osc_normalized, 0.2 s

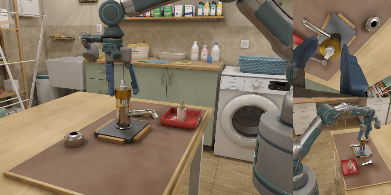R 576 388 158, 0 0 -100, 85 52 0, 66. Camera 49 972 354, 54 -80 -26, -83 -56 1

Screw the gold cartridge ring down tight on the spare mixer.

[-0.052, 0.046, -0.001, -0.002, 0.005, 0.618, -0.46]
